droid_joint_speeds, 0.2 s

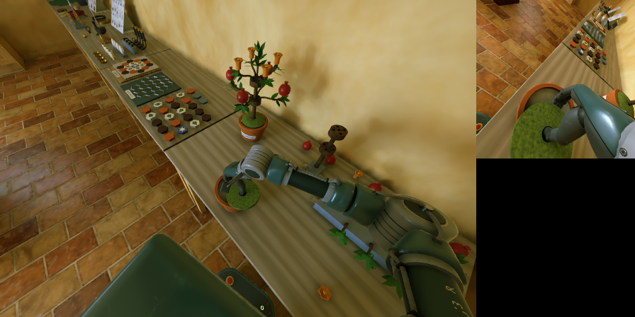R joints 68 5 -94 99 58 -63 22, 364 218 941, -5 -16 -99, 23 96 -17, 46, tips 15 15 124, 24 76 125, 6 77 125, -11 43 56, -22 42 51. Torso joints 799. Base. Camera 116 41 1513, 50 34 -79, 56 -83 0

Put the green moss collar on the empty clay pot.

[0.05, -0.01, 0.05, 0.03, 0.06, -0.06, 0.01, 0.47, 0.000, -0.007, 0.000, 0.000, 0.011, 0.001, 0.000, 0.011, 0.000, 0.000, 0.000, 0.000, 0.000, 0.000, 0.000, 0.000, 0.000, 0.000, 0.00]
